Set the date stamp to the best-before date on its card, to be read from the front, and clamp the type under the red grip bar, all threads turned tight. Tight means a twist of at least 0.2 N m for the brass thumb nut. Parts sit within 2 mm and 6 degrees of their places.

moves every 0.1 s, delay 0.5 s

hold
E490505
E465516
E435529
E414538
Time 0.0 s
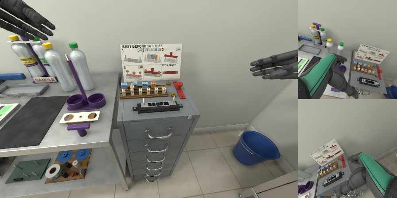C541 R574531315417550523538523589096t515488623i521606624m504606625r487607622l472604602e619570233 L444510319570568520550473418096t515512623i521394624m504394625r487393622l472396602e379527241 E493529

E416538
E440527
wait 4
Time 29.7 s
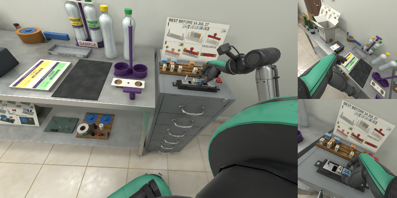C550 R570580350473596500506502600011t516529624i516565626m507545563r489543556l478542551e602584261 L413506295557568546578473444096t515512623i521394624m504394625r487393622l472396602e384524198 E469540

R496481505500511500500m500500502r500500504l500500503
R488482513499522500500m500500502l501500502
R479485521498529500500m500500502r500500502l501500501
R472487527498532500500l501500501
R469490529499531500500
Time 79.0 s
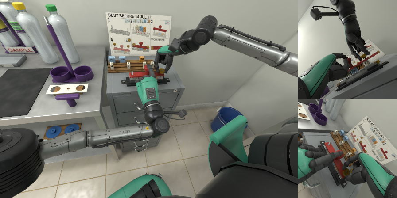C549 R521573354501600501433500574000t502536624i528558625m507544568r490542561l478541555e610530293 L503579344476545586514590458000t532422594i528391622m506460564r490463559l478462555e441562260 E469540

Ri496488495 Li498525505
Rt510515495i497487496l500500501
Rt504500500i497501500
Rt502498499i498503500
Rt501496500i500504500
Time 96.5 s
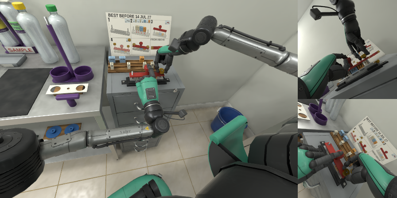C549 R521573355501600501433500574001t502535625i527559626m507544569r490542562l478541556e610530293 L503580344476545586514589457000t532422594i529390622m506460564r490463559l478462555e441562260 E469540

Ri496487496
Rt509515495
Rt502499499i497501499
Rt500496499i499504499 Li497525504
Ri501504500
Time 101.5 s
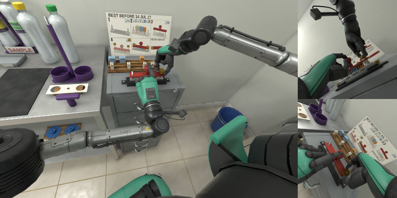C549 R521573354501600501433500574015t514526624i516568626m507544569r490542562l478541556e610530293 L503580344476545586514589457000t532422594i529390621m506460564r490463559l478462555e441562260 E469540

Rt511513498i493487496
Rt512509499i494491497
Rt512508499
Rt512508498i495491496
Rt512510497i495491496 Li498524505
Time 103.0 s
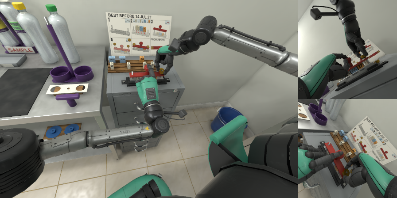C549 R521573355501600501433500574009t512530624i517564626m507544569r490542562l478541556e610530293 L503580344476545586514589457000t532422594i529390622m506460564r490463559l478462555e441562260 E469540

Rt486505500i513495500
Rt487507500i512493500
Rt495509499i505492499
Rt504511499i498490498 Li497524505
Rt510513498i493487496
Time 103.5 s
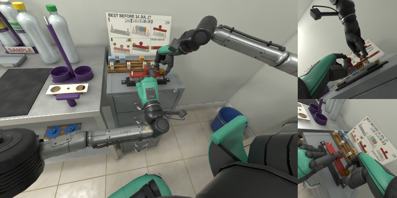C549 R521573354501600501433500574015t512526624i517568625m507544569r490542562l478541556e610530293 L503580344476545586514589457000t532422594i529390621m506460564r490463559l478462555e441562260 E469540

Rt513509499i494490497
hold
Rt512509499i495491497
Rt512510498i495491496
Rt512510497i494490496
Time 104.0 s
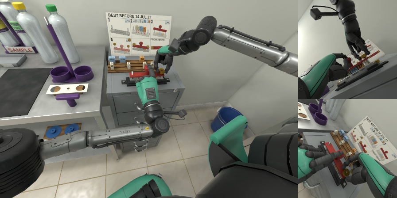C549 R521573355501600501433500574001t500535624i529558625m507544569r490542562l478541556e610530293 L503580344476545586514589457000t532422594i529390621m506460564r490463559l478462555e441562260 E469540

Rt513511496i494490495
Rt513512496i494489496
Rt513514496 Li498525506
Rt511515495i498487496
Rt504500499i497500499
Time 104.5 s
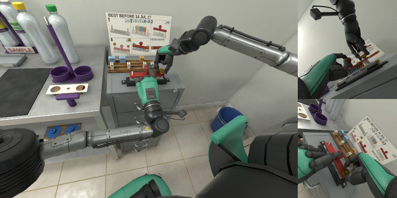C549 R521573355501600501433500574004t504533624i525560625m507544569r490542562l478541556e610530293 L503580344476545586514589457000t532422594i529390621m506460564r490463559l478462555e441562260 E469540

Rt501498499i498502499
Rt500496500i499504500
Rt498497500i502503500 Li497525505
Rt493499500i507501500
Rt487503500i512497500
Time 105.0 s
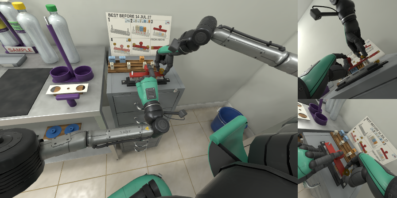C549 R521573355501600501433500574009t515530624i517564626m507544569r490542562l478541556e610530293 L503580344476545586514589457000t532422594i529390621m506460564r490463559l478462555e441562260 E469540

Rt486507500i513493500
Rt491508500i508492500
Rt500510500i500491499
Rt508512499i494488497
Rt511514498i493487496
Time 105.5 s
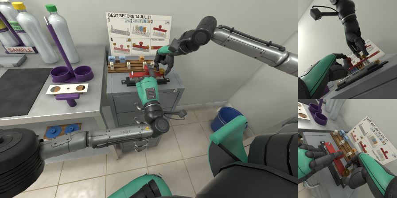C549 R521573354501600501433500574015t510526624i520568625m507544569r490542562l478541556e610530293 L503580344476545586514589457000t532422594i529390621m506460564r490463559l478462555e441562260 E469540

Rt512509499i495491497
Rt512509498
Rt513509498i495492497 Li497525504
Rt512510497i494491496
Rt513511496
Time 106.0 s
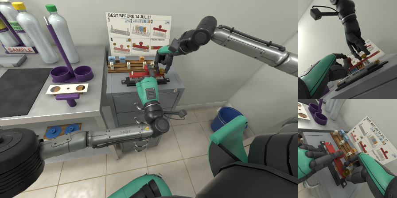C549 R521573354501600501433500574001t501535624i528558625m507544569r490542562l478541556e610530293 L503580344476545586514589457000t532422594i529390621m506460564r490463559l478462555e441562260 E469540

Ri494490495
Rt511514495 Li498525505
Ri496488496
Rt507515495
Rt500499499i497502500
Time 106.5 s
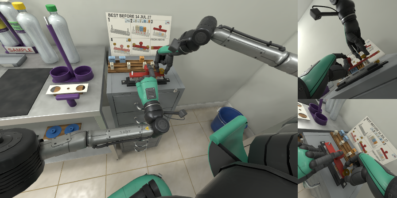C549 R521573354501600501433500574006t506531625i524560626m507544569r490542562l478541556e610530293 L503580344476545586514589457000t532422594i529390621m506460564r490463559l478462555e441562260 E469540

Rt499496500i499505500
Rt498495500
Rt494498500i505503500
Rt489501500i510499500 Li497525505
Rt485506500i513494500
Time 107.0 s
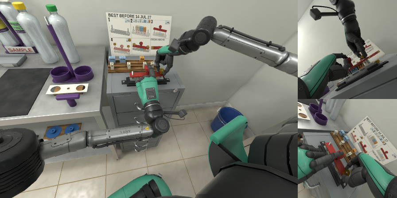C549 R521573354501600501433500574008t516530624i516564626m507544569r490542562l478541556e610530293 L503580344476545586514589457000t532422594i529390621m506460564r490463559l478462555e441562260 E469540

Rt488507500i511493500
Rt497509499i504492499
Rt506512499i497489498 Li497525506
Rt511514498i493486496
Rt512510499i494490497
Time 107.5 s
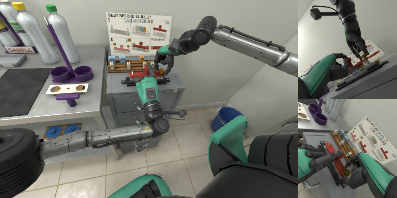C549 R521573355501600501433500574014t507527624i523568626m507544569r490542562l478541556e610530293 L503580344476545586514589457000t532422594i529390621m506460564r490463559l478462555e441562260 E469540

Rt512509499
Rt512509498i495492496
Rt512510497i494491496
Rt513511497i494491496
Rt513512496i494490496
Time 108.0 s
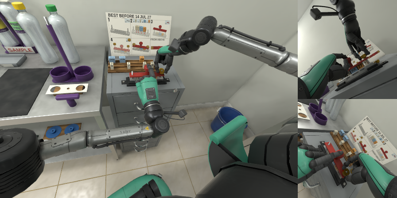C549 R521573354501600501433500574000t501535624i528557625m507544569r490542562l478541556e610530293 L503580344476545586514589457000t532422594i529390621m506460564r490463559l478462555e441562260 E469540

Ri495489496
Rt511514495i496488495 Li498525505
Rt509515495
Rt502500499i497501499
Rt500497499i498504500
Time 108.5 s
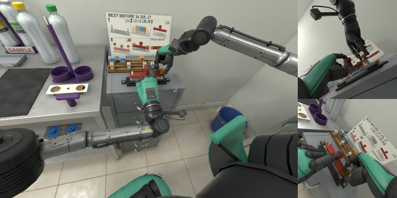C549 R521573355501600501433500574006t507531625i523561626m507544569r490542562l478541556e610530293 L503580344476545586514589457000t532422594i529390621m506460564r490463559l478462555e441562260 E469540

Rt500496499i499505500 Li498526504
Rt497497500i503503500
Rt492500500i509500500
Rt487504500i513496500 Li497525505
Rt487507500i512493500
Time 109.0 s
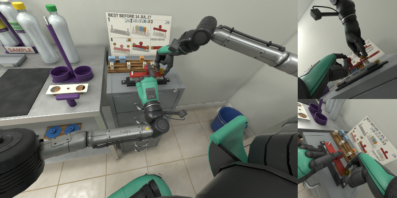C549 R521573355501600501433500574010t514529624i515565625m507544569r490542562l478541556e610530293 L503580344476545586514589457000t532422594i529390622m506460564r490463559l478462555e441562260 E469540

Rt493508500i506492500
Rt502510500i499490499
Rt509513499i494487497
Rt511513498i493487496
Rt512509499i495492497
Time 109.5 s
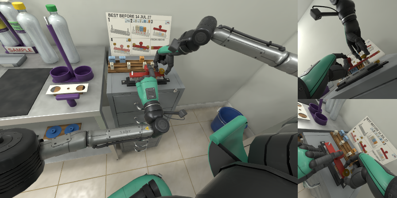C549 R521573355501600501433500574012t504528624i526566625m507544569r490542562l478541556e610530293 L503580344476545586514589458000t532422594i529390621m506460564r490463559l478462555e441562260 E469540

hold
Rt512509498i495492496
Rt512510497i494491496
Rt513511496
Rt513512496i495489496
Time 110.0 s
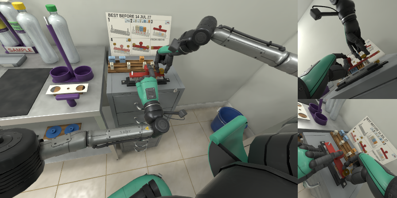C549 R521573354501600501433500574000t501536624i527558625m507544569r490542562l478541556e610530293 L503580344476545586514589457000t532422594i529390621m506460564r490463559l478462555e441562260 E469540

Ri496488495
Rt511514495i496488495
hold
Rt503498499i498502500
Rt501496500i500505500
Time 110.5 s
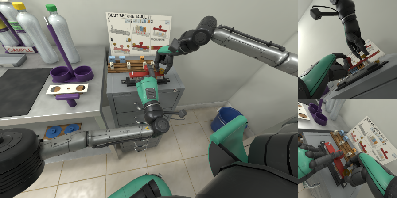C549 R521573355501600501433500574006t507531624i522562626m507544569r490542562l478541556e610530293 L503580344476545586514589457000t532422594i529390621m506460564r490463559l478462555e441562260 E469540

Rt499496500 Li497525506
Rt494498500i506502500
Rt488502500i511498500
Rt485506500i513494500
Rt490508500i509492500
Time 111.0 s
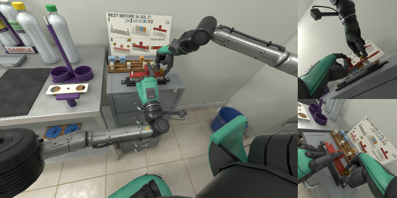C549 R521573355501600501433500574011t515529624i515565625m507544569r490542562l478541556e610530293 L503580344476545586514589457000t532422594i529390621m506460564r490463559l478462555e441562260 E469540

Rt498510499i502491499
Rt507512499i496488498
Rt511513498i493487496 Li498525505
Rt512509499i494491497
Rt512509499
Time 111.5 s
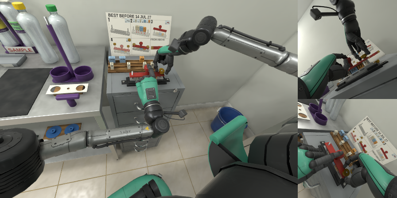C549 R521573354501600501433500574008t499531624i530563626m507544569r490542562l478541556e610530293 L503580344476545586514589457000t532422594i529390622m506460564r490463559l478462555e441562260 E469540

Rt512509498i495491496
Rt513510498i495491496
Rt513510497i494490496
Rt513511496i494489495
Rt513513495i495488495
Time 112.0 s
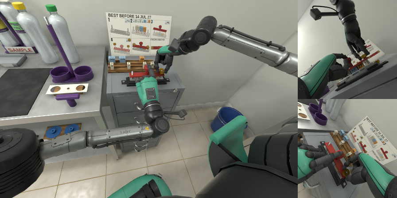C549 R521573355501600501433500574001t502535624i527558626m507544569r490542562l478541556e610530293 L503580344476545586514589457000t532422594i529390622m506460564r490463559l478462555e441562260 E469540

Ri497487495 Li497525504
Rt509515495i498486496
Rt502500500i498501500
Rt500497500i499504500
Rt499496500i500504500
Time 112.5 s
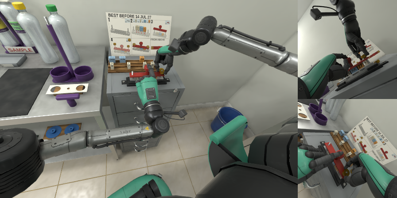C549 R521573355501600501433500574008t508530624i520563626m507544569r490542562l478541556e610530293 L503580344476545586514589457000t532422594i529390622m506460564r490463559l478462555e441562260 E469540

Rt496497499i504502499
Rt490501500i509499500
Rt486505500i513495500
Rt487507500i511493500
Rt495508499i505492499
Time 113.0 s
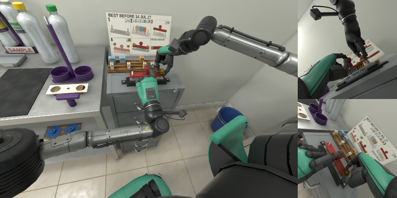C549 R521573354501600501433500574012t515528624i515567626m507544569r490542562l478541556e610530293 L503580344476545586514589457000t532422594i529390621m506460564r490463559l478462555e441562260 E469540

Rt504511499i498490498 Li498524505
Rt510513499i494487497
Rt513510499i494490497
hold
Ri495492496
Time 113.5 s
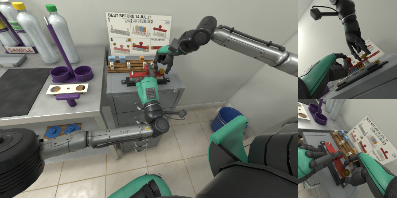C549 R521573355501600501433500574007t499531624i530562625m507544569r490542562l478541556e610530293 L503580344476545586514589457000t532422594i529390621m506460564r490463559l478462555e441562260 E469540

Rt511510497i494492496
Rt512511497 Li497525506
Rt512512496i494491496
Rt512513496i495490496
Rt510514495i495489496
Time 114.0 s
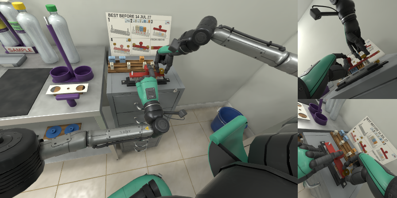C549 R521573354501600501433500574002t503534625i527558625m507544569r490542562l478541556e610530293 L503580344476545586514589457000t532422594i529390621m506460564r490463559l478462555e441562260 E469540

Rt509515495 Li497525505
Rt502500499i497501500
Rt499497500i498503500
Rt498495500i499505500
Rt497497500i502503500
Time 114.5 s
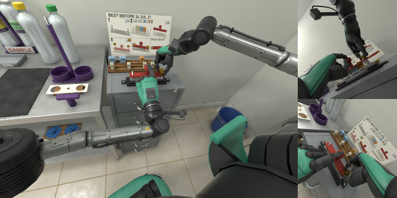C549 R521573354501600501433500574008t512530625i519563625m507544569r490542562l478541556e610530293 L503580344476545586514589457000t532422594i529390621m506460564r490463559l478462555e441562260 E469540

Rt492499500i507501500
Rt487503500i512497500
Rt486507500i513494500
Rt491508499i508493499
Rt500510499i500491498
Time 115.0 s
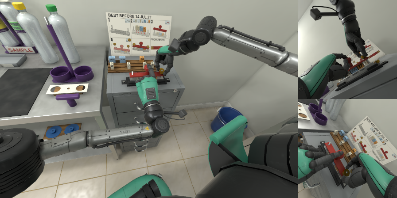C549 R521573355501600501433500574014t515527624i515567626m507544569r490542562l478541556e610530293 L503580344476545586514589457000t532422594i529390622m506460564r490463559l478462555e441562260 E469540

Rt508512499i494488497 Li498525504
Rt511514498i493486496
Rt512509499i495491498
Rt513509498
Ri495492497
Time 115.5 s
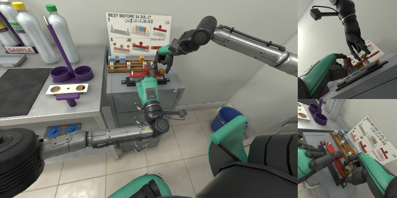C549 R521573355501600501433500574005t499533624i530562625m507544569r490542562l478541556e610530293 L503580344476545586514589457000t532422594i529390622m506460564r490463559l478462555e441562260 E469540

Rt512511497i494491496
Rt512512496
Rt512513496i495490495 Li497525505
Rt512514495i496489495
Ri496488495
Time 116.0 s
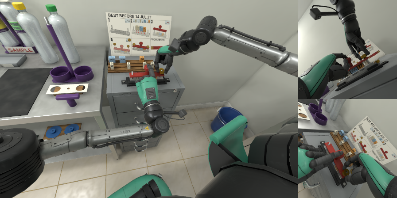C549 R521573355501600501433500574004t504533624i526559626m507544569r490542562l478541556e610530293 L503580344476545586514589457000t532422594i529390621m506460564r490463559l478462555e441562260 E469540

Ri498487496
Rt502499499i498502500
Rt500496499i500505500
Rt499496500
Rt495498500i505502500 Li498525506
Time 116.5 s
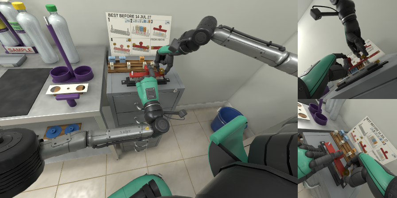C549 R521573355501600501433500574008t513530624i517564625m507544569r490542562l478541556e610530293 L503580344476545586514589457000t532422594i529390621m506460564r490463559l478462555e441562260 E469540

Rt489501500i510498500
Rt486506500i513495500
Rt488507500i511493500
Rt497509500i504492500 Li497525505
Rt505511499i496489498
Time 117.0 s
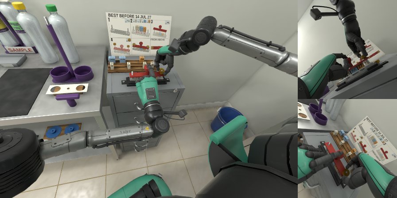C549 R521573354501600501433500574014t514526624i516568625m507544569r490542562l478541556e610530293 L503580344476545586514589457000t532422594i529390621m506460564r490463559l478462555e441562260 E469540

Rt511514498i493486496
Rt512509499i494491497
Rt512508499 Li498525505
Ri495491497
Rt512509498i495491496
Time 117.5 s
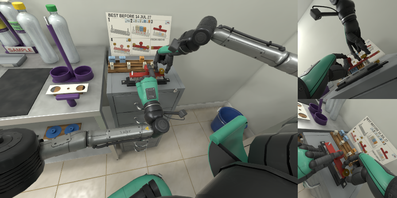C549 R521573355501600501433500574002t500534624i530560625m507544569r490542562l478541556e610530293 L503580344476545586514589457000t532422594i529390622m506460564r490463559l478462555e441562260 E469540

Rt512510497i494491496
Rt513511496i494490495
Ri495489495
Rt511514495i496488495 Li497525504
Rt510515495
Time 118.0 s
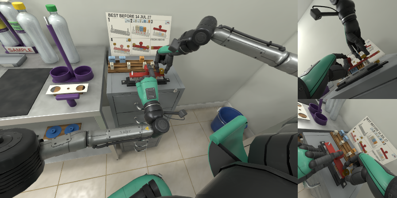C549 R521573355501600501433500574003t504533624i525559626m507544569r490542562l478541556e610530293 L503580344476545586514589457000t532422594i529390622m506460564r490463559l478462555e441562260 E469540

Rt504500500i497501500
Rt502497500i499503500
Rt501496500i499504500
Rt498497500i503503500
Rt492500500i508500500
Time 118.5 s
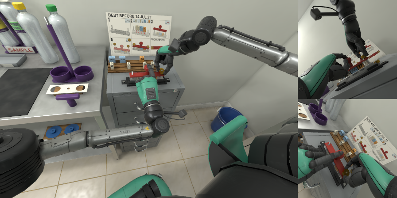C549 R521573355501600501433500574008t512530624i517564625m507544569r490542562l478541556e610530293 L503580344476545586514589458000t532422594i529390621m506460564r490463559l478462555e441562260 E469540

Rt486504500i512496500
Rt486507500i512493500
Rt493508499i507493499 Li498524505
Rt502510499i499490498
Rt509513498i494487497
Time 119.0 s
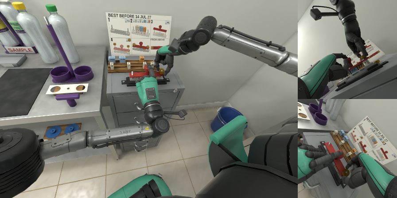C549 R521573355501600501433500574015t513526624i517568625m507544569r490542562l478541556e610530293 L503580344476545586514589457000t532422594i529390621m506460564r490463559l478462555e441562260 E469540

Rt511513498i493487496
Rt512509499i495491497
Rt512509499i495491497
Rt513509498i495491496
Rt513510497i494491496
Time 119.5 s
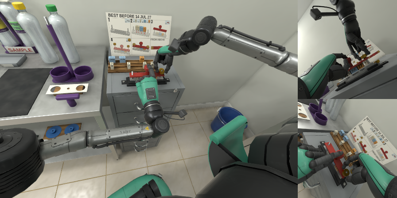C549 R521573355501600501433500574001t500535624i529558624m507544569r490542562l478541556e610530293 L503580344476545586514589457000t532422594i529390621m506460564r490463559l478462555e441562260 E469540

Rt513511496i494490495
Rt513512496i494489496 Li497525506
Rt512513496
Rt511515496i497487496
hold
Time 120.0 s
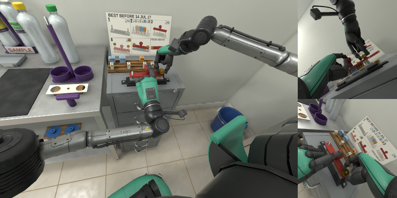C549 R521573355501600501433500574003t504533624i525560625m507544569r490542562l478541556e610530293 L503580344476545586514589457000t532422594i529390621m506460564r490463559l478462555e441562260 E469540

Rt504499499i498502499 Li498525505
Rt502496499i499504499
Rt499496499i501504499
R500501501t494498500i506501500
Rt488502500i511498500
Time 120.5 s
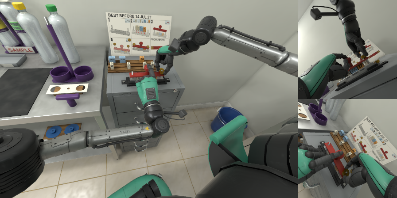C549 R521573355501600501433500574009t512530625i517564626m507544569r490542562l478541556e610530293 L503580344476545586514589457000t532422594i529390622m506460564r490463559l478462555e441562260 E469540

Rt486507500i513494500
Rt490508500i509493500
Rt498509500i502491500
Rt506512499i495488498
Rt511514498i493486496
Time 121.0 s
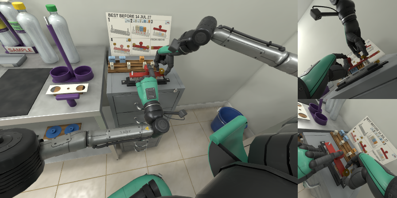C549 R521573354501600501433500574015t511526624i519568625m507544569r490542562l478541556e610530293 L503580344476545586514589457000t532422594i529390622m506460564r490463559l478462555e441562260 E469540

Rt512509499i494491497
Rt512509499
Rt512509498 Li497524504
Rt512511497i495491496
Rt512512496i494491495
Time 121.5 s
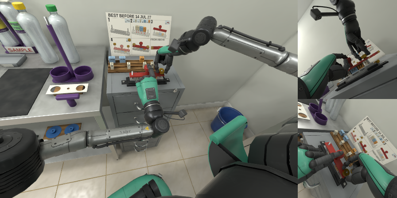C549 R521573354501600501433500574001t501535624i528557625m507544569r490542562l478541556e610530293 L503580344476545586514589457000t532422594i529390622m506460564r490463559l478462555e441562260 E469540

Rt512513496i494490495
Rt511514495i495489495 Li497525505
Rt510515495i497488496
Ri498487496
Rt501500499i498501500
